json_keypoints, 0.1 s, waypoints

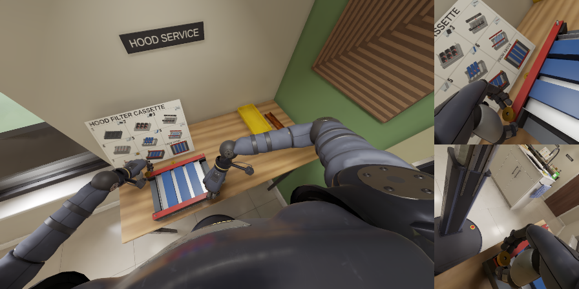R 281 -73 85, 0 0 -100, -61 79 0, 32, tips 15 24 124, 24 70 125, 7 71 125, -10 40 66, -22 39 59. L 452 218 85, -1 0 -100, -89 46 1, 32, tips 15 -23 124, 23 -70 125, 6 -70 125, -10 -40 66, -21 -39 59. Base. Head -18 58. Camera 116 -21 747, 50 -16 -85, -31 -95 0
{"right": {"points": [280.7, -73.3, 205.5, 296.4, -93.8, 85.5, 264.9, -52.9, 85.5], "thumb": [14.7, 23.8, 124.5], "index": [24.2, 70.4, 125.5], "middle": [6.7, 70.6, 125.3], "ring": [-9.7, 40.4, 66.1], "little": [-21.6, 38.9, 59.2]}, "left": {"points": [452.7, 217.6, 205.5, 428.8, 230.0, 85.6, 475.2, 205.8, 85.3], "thumb": [15.4, -23.0, 123.9], "index": [23.3, -70.5, 125.3], "middle": [6.4, -70.2, 125.3], "ring": [-9.6, -40.4, 65.9], "little": [-21.5, -39.2, 59.2]}, "base": [0.0, 0.0, 0.000], "head": [-0.315, 1.013]}

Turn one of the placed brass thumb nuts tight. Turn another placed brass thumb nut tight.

{"right": {"points": [280.4, -72.1, 205.9, 303.6, -84.3, 85.9, 257.2, -61.1, 85.8], "thumb": [14.8, 24.6, 124.6], "index": [24.2, 70.5, 125.4], "middle": [6.8, 70.7, 125.2], "ring": [-9.7, 40.4, 65.6], "little": [-21.4, 39.0, 59.3]}, "left": {"points": [453.6, 217.8, 205.2, 426.8, 219.7, 85.4, 478.9, 218.2, 85.0], "thumb": [14.6, -23.4, 124.0], "index": [24.3, -69.7, 125.3], "little": [-21.4, -39.2, 59.2]}, "head": [-0.318, 1.011]}
